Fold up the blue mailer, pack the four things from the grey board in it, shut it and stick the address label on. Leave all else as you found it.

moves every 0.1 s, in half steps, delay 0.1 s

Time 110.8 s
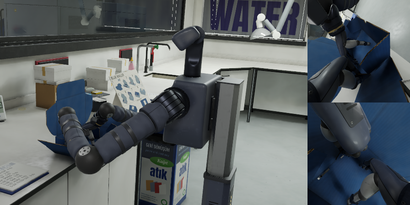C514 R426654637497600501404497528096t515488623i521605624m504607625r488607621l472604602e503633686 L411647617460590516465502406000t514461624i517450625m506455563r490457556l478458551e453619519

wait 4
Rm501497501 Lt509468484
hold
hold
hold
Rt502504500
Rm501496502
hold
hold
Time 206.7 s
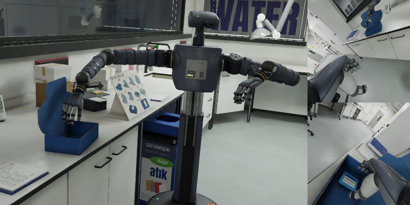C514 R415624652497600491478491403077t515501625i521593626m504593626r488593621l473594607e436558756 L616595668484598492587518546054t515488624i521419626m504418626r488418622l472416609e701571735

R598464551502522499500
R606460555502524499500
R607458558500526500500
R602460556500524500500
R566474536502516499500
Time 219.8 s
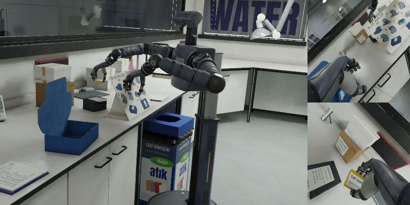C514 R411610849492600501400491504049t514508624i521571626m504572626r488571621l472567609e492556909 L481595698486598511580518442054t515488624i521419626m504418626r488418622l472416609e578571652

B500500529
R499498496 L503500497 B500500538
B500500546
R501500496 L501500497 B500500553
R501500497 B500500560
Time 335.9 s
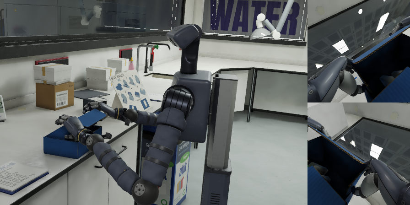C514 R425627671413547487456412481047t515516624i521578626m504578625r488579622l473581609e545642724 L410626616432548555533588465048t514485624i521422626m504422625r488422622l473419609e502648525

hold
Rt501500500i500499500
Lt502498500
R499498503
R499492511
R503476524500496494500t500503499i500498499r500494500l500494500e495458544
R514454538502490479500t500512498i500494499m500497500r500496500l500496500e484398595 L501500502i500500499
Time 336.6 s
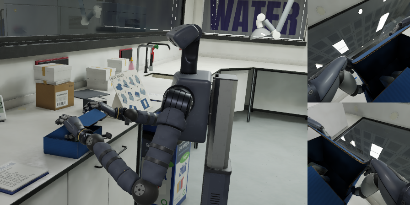C514 R425626672413547487456412481048t515515624i521578626m504578625r488579622l473581609e545641725 L410626616432548555533588465047t515484624i521422626m504422625r488422622l473419609e502649525

R521446539504488465500t501520496i500490498m500495499e480354615
R521454527505486463500t499498501i500500501m500500501e476346596
R519462513505486463500t499493502i500503501m500499501
R517466507504488461500 L500500500t502499501
R513462502503488463500
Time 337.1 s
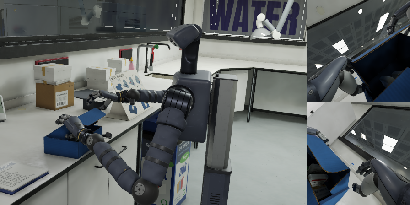C514 R430615679431570480436429472037t515522624i521573625m504576626r488575622l473577609e539607748 L410626616432548555533587465047t515483624i521422625m504422625r488422622l473419609e502649525

R501444477502482472500
R488432443502476480500 Lt502500500
R477450407 Lt501500500i500500501
R469478382501500496500 L499502498502500499500
R468494374500514500500 L499502498
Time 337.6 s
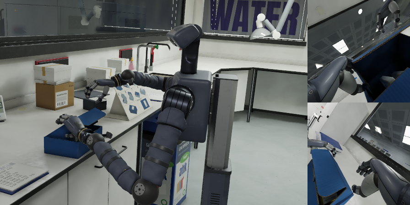C514 R430602669452584474426446460040t515520624i521574625m504574626r488575622l473577609e523595749 L410626617432548555533587465047t516483625i521422625m504422625r488422622l473419609e502649525

R473498376501526502500 Li500502500
R486502378498542501500e359548369 Lt501501500
R498508381498556501500e363534340
R508522399501560502500e391526335 Lt501501499
R515538422501554502500e431526356
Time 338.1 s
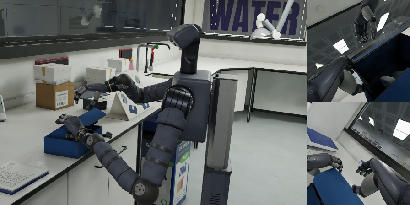C514 R424603636448584489417446484040t515520624i521574625m504574626r488575622l473577609e484609718 L410626617432548555534588465047t515484625i521422626m504422625r488422622l473419609e502649525

R514548458499534503500e473526416
R508550487 L501500502
R503534503500502500500 L499494496t501500500i499501499
L493488485500500500500t500502501i500497500m500498500r500498500l500498500
Rt500498500 L477488467492506488500
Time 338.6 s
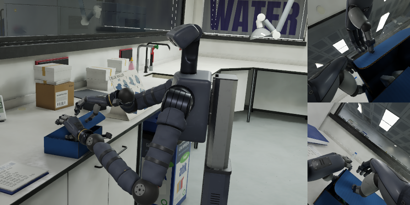C514 R427613626445584503416445506039t515521624i521574625m504574626r488575622l473577609e477615698 L410626616432548555534588465048t515485624i521423625m504422625r488422622l473419609e502648524

L460490454483512474500
R497502499t500497500 L452494461478516465500e401364408
L451502478475516460500e406370444
L455506489473516460500e416382474
L453506492472516459500e424402499
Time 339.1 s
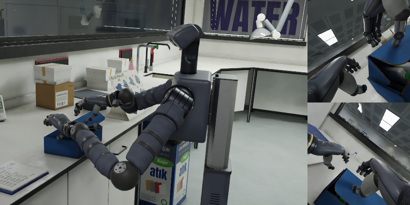C514 R427614625446584504416446506040t514519624i521574625m504574626r488575622l473577609e477615699 L402625608449567554546574451052t515487625i521420626m504420625r488420622l473417609e482623507

L450506489471516457500e431440528
L451510497475518460500
L447532525485514473500
L442554550494506487500
L469570560
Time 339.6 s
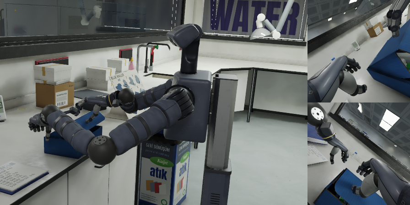C514 R427614625446584504416446506041t515519624i521574625m504574626r488575622l473577609e477615699 L388630607487592538558538428052t515487625i521420626m504420625r488420622l473417609e463608516

L502568558
Rt500500501 L523554539
L529532518
Rt500501500 L521514506
hold
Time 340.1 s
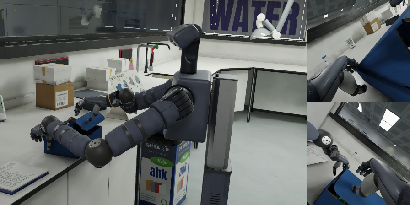C514 R427614626446584503416446506041t515519625i521574625m504574626r488575622l473577609e477615699 L388645619489592537559536427052t515487625i521420626m504420625r488420622l473417609e461615525

L501500502
hold
R500502500t499501500 L500500500
R494510500
R487518500
R482522504500502500500 Li500501499
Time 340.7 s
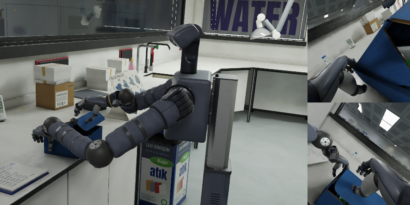C514 R426614625446584503416446506040t514519624i521574625m504574626r488575622l473577609e477615699 L389646619489592537559536428052t515487625i521419626m504420625r488420622l473417609e461615525

R480522504t501500500
R477518505
R475516508t502501500
R477518507
R481522506t501503500
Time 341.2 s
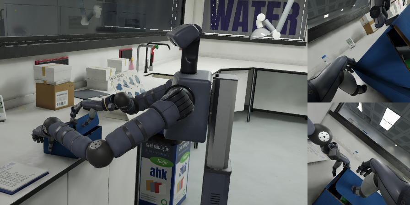C514 R421619626446584504416446506043t514517625i521574625m504574626r488575622l473577609e478617700 L389646619489592537559536428053t515487625i521419625m504420625r488420622l473417609e461615525

R490526503t501504500
R501530502t501505500
R506530500t500506499e508510506 Li501503501
R508528499 Li501504501
R510526499
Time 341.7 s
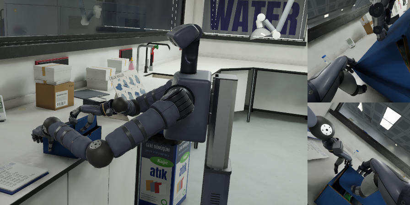C514 R421625627446584504416446506043t516517625i521575625m504575626r488575622l473577609e480620701 L388646619489592537559536428053t515487625i520418625m504420625r488420622l473417609e461615525

R512526498t499506499i500498500
R506518500t499507499m500498499 Li502505500
Rt499508499i500496500m500497499
R500504500m500496499
Rt499509499
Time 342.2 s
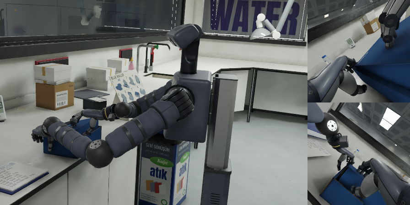C514 R423629626445584504417445506046t516516624i521577626m504577626r488575622l473577609e482622701 L388646619489592537559536428053t515487625i522419626m504420625r488420622l473417609e461615525

R500504500t498503500i500501500m500502499r500506500l499506500
R506506500500498500500t498498500i500507500m500507499r500510500l500510500 Li500504499
R510508499500496500500t498497500i500508499m500508499l500508500
R508508499t498496500i500507499m500506500l500504500
R504510501t499496500i500503500m500502501
R504520501t499494500i500500501
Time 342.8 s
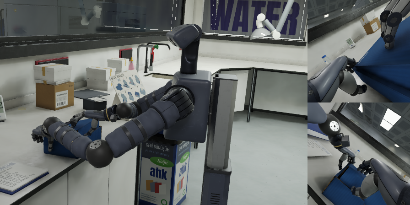C514 R424630626445584503417445505054t515515624i521585625m504584625r488584622l473586609e483623702 L388646619489592537559536428052t515487625i521421625m504420625r488420622l473417609e461615525

R504530501t499492500i500499500
R504540501501498497500t500489501i500498500m500499500
R503548501t500485501i500497500e511510507
R499550503t501480502i500496500
R494554502t502474502m500497499
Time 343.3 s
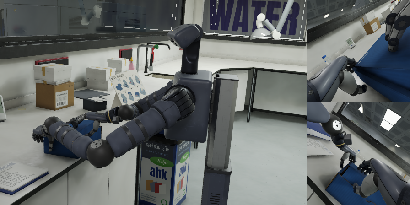C514 R427632625445583501417445504047t513526622i521587625m504587626r488585622l472587609e484624702 L389646619489592537559536428052t515487625i521420625m504420625r488420622l473417609e461615525

R490556503t503468502i500495500m500496499 Li501503501
R489556504t504463502i500495500
Rt505458502m500496500
Rt506455502 Li502505500
Rt507452501i500495500 L496504501
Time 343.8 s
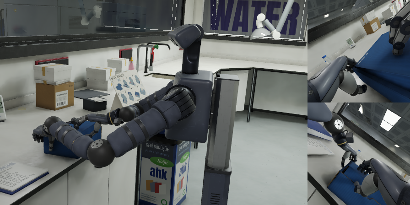C514 R428634625444583501417444504040t513530620i521585625m504585625r488585622l472587609e485625702 L389645619489592537559536428053t515487625i520418626m504420625r488420622l473417609e461615525

Rt508451499m501497500
Rt509448498 Li502506500
Rt510447496i499498500m500499500 Li502506499
R488554502t511448496i499500500m500503500r500501500l500501500
R492538501t512449496i499501500
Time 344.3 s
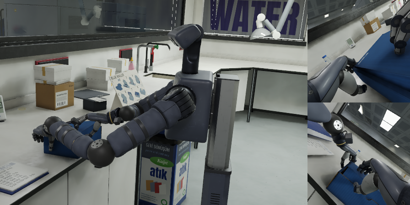C514 R428633625444583501417444504039t514528622i521582625m505582625r488585622l472587609e485625703 L389645619489592537559536428053t515487625i521419626m504420625r488420622l473417609e461615525

R499520498t512449495i500505500m500505500r500503500l500502500
R503508497t512453495i501505500l500502500
R508474498t496502500i501506500m500504500r500504500l500503499e492488496 Li500502500
R516474499t490520505 L504496501i499499500
R516488499t490520504i500502500 Li499497501
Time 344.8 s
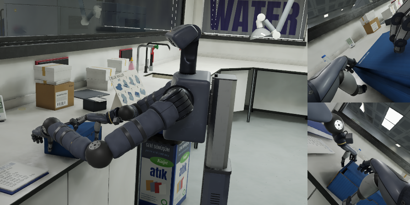C514 R428633625446584502416446504090t525482620i521587625m504588625r488588622l472590609e484624702 L388646619490592537559536428050t515487625i523424625m504420625r488420622l473417609e461616525

R510504499t495513501 L501500502i499497501
R504512499 Li499497500
R504518499 Li499499500
R504520499
R502520499
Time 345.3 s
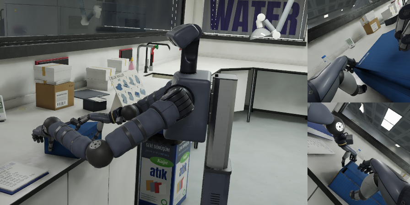C514 R431633625446584502416446504070t515504624i521589625m504589625r488590622l473589609e485625702 L389646619489592537559536427052t515487625i521420626m504420625r488420622l473417609e461615525

R500518500
hold
R500506500 L499502498
hold
Rm499500500
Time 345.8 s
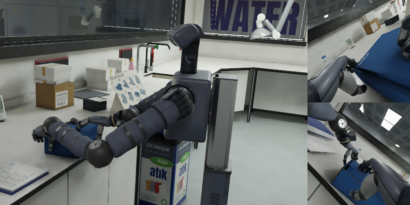C514 R431636625445584502416445504071t515504624i521590625m504590625r488590622l473589609e486626702 L389646619489592537559536427052t515487625i521420626m504420625r488420622l473417609e461615525

hold
Ri500499500
R500504500500500500500m500499500
R498510501501500504500
R496518501500500506500
R496520501m500499501
R496516501i500499501
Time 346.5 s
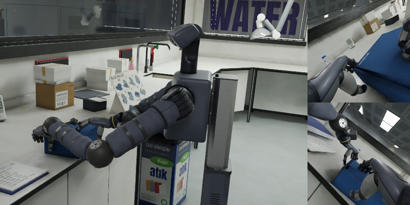C514 R431638624444582503418443504071t515504624i521590625m504590625r488590622l473589609e487627702 L389646619489592537559536427052t515487625i521420626m504420625r488420622l473417609e461615525

R498514501e501500502
R500512500e498498501
Ri500499500
Rm500498500
R498502501
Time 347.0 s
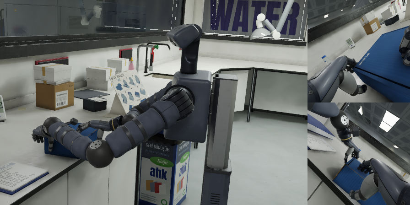C514 R430641625443582502418442504070t515504624i521589626m504590626r488590622l473590609e487628703 L389646619489592537559536427052t515487625i521420626m504420625r488420622l473417609e461615525

hold
Ri500499499m501498499
hold
R500496500 L497496499
R502462499 L482470491
R501428504t500506500i500494500r500496500l500497500 L469444483498502501500t500496500i500505500m500504500r500504500l500504500
R497426537500502500500t500514500i500486500m499501500r500489500l500489500e488466527 L477436480494514500500t500489500i500511500m500511500r500510500l500511500
R490444575t500514500i500487500r500489500e509460567 L495440478488526502500t500488498i500506499m500503499r500506500l500506500
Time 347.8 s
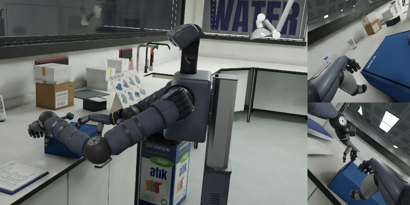C514 R431631626443582502418443504064t515507624i521585625m505588625r488587622l473586610e485626702 L384638616490593536557535426048t515485625i521422626m504422625r488422622l473420609e460613525

R485456605t500512500i500488500r500488500l499494499e534460594 L515446481482538504500t500498500i500503500m500502500
R483462619500502500500t500510500i500490500r500488500l499492499e552460603 L530452482478548505500t500497499i500504499m500502499r500503500l500503500
R483466623t500509500i500496500r500489500l500491500e563452604 L535454485478552503500t501482496i500513498m500508499
R482466621501504502500t500501500i500496500r500494500l500496500e571450599 L536454480476552503500t500498500i500502500m500503500
R479468620503506501500t500502500l500497500e572450582 L538454480476554503500t500494499i500503500m500502500
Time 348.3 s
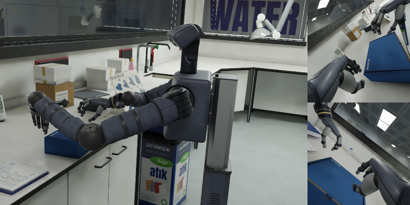C514 R427621653443582504418443505039t515525624i521568625m504589625r488569622l472572609e495614726 L390625611498597524526523406026t516473623i521433625m504430625r488429622l473428609e454602528

R479476620504510501500t500499500i500501500m500499500r500506500l500505500e569454566 L534458481478550503500t499508502i500495501m500499501
R478488621507522502500t501508498i500498499m500497500e552464544 L522474489485530500500
R473500620511532503500t500502500i500499500m500492500r500498500l500497500 L507492496494510500500
R470506617513536502500m500488501l500496500
R470508617515536501500m500488500l500495500 Lt500501500
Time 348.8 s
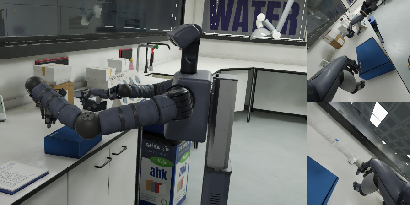C514 R420616690444580520421441517031t515529624i521566625m504583625r488570622l472572609e511603742 L397617606501600509492509401029t515475624i521431625m504431625r488430622l473428609e450594532

R471506619515536501500m500488500
R474506622515536501500m500498500e506490506 L501500504
R474506622513536502500t501510498i500495499m500500499e501490504
R471506620514536504500t500500501i500500501m500497500e495498497 L500500500
R471506619516536503500t500498500e487502494
